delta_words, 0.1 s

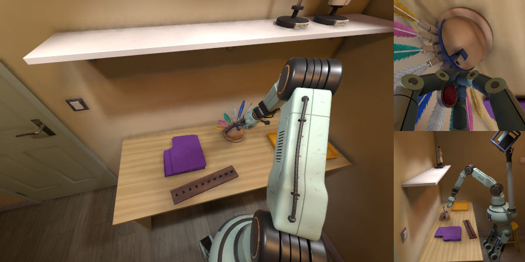R 295 669 636, -18 90 40, -71 16 -68, 5, tips 0 -14 146, 4 2 145, -11 7 145. Base. Camera 834, 0 76 66, 100 0 0

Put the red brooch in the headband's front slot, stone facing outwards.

R left 4 down 14 away 15 tipaway 0 close 5t500508496i496498498m508491494
